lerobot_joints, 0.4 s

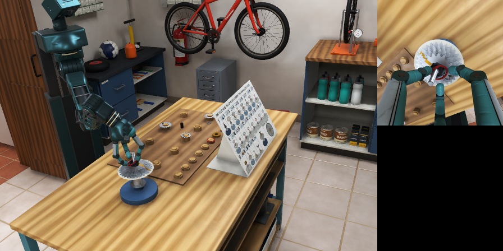R joints 8 59 72 40 -98 140, 672 5 165, 9 11 -99, -64 -76 -14, 40, tips 0 -28 152, 25 14 153, -25 14 153. Torso joints 590. Base. Camera 1764 -381 849, -77 46 -45, 54 84 -7
{"j1.pos": 7.9, "j2.pos": 59.1, "j3.pos": 71.7, "j4.pos": 39.6, "j5.pos": -98.2, "j6.pos": 139.7, "grip.pos": 27, "thumb_x.pos": 0.0, "thumb_y.pos": -28.1, "thumb_z.pos": 152.2, "index_x.pos": 24.7, "index_y.pos": 14.3, "index_z.pos": 152.5, "middle_x.pos": -24.5, "middle_y.pos": 14.2, "middle_z.pos": 152.5, "t1.pos": 589.7, "forward.pos": 0.0, "left.pos": 0.0, "turn_left.pos": 0.0}

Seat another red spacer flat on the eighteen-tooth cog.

{"j1.pos": 8.0, "j2.pos": 58.9, "j3.pos": 71.7, "j4.pos": 39.5, "j5.pos": -98.0, "j6.pos": 139.5, "grip.pos": 27, "thumb_x.pos": 0.0, "thumb_y.pos": -28.1, "thumb_z.pos": 152.2, "index_x.pos": 24.6, "index_y.pos": 14.2, "index_z.pos": 152.6, "middle_x.pos": -24.9, "middle_y.pos": 14.4, "middle_z.pos": 152.5, "t1.pos": 589.7, "forward.pos": -0.2, "left.pos": 0.0, "turn_left.pos": 0.0}
